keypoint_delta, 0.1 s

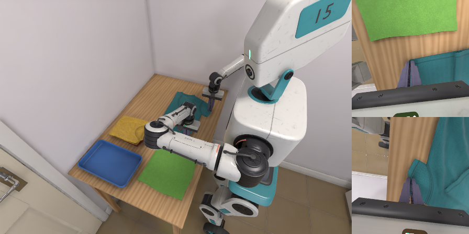R 231 868 870, 0 100 0, -92 0 38, 5. L 55 868 618, -1 100 1, -92 -1 39, 4. Base. Camera 1662, -1 74 68, 100 1 0

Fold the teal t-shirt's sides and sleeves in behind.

R497503502504500498496500502 L498504500495500501503500498 B500500500
